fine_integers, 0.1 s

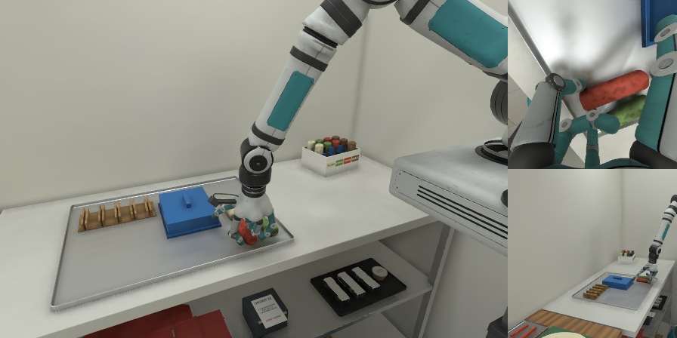R 414 406 886, 17 0 -99, 30 -95 6, 102, tips 0 -30 146, 111 -36 130, 69 95 129, -17 25 146, 20 6 93. Base. Camera -224 679 1375, 84 -38 -39, -41 -91 0
41376,40603,88604,30634,4760,2653,10249,0,-3027,14650,11108,-3626,12955,6867,9511,12943,-1748,2457,14629,1964,650,9288,0,0,0

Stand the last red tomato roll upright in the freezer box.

41361,40607,88588,30637,4760,2653,9480,0,-2427,14650,11125,-3663,12944,6865,9518,12937,-1448,1957,14629,1952,649,9290,-3,0,-1
